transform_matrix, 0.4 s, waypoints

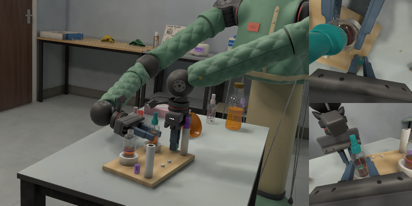R 919 56 68, -24 96 -14, 97 24 0, 35. L 862 98 34, 0 0 -100, -93 -36 0, 16. Base. Camera 1727 756 449, -73 -64 -25, -67 73 9
right matrix: -0.032 0.971 -0.237 0.919 0.137 0.239 0.961 0.056 0.990 -0.002 -0.140 0.068; gripper: 0.035
left matrix: 0.363 -0.932 -0.003 0.862 -0.932 -0.363 0.003 0.098 -0.004 0.002 -1.000 0.034; gripper: 0.016
base: 0.000 0.000 0.000

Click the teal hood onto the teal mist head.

right matrix: -0.030 0.971 -0.237 0.919 0.135 0.239 0.962 0.057 0.990 -0.003 -0.138 0.068; gripper: 0.032
left matrix: 0.363 -0.932 -0.004 0.862 -0.932 -0.363 0.002 0.098 -0.004 0.003 -1.000 0.043; gripper: 0.010
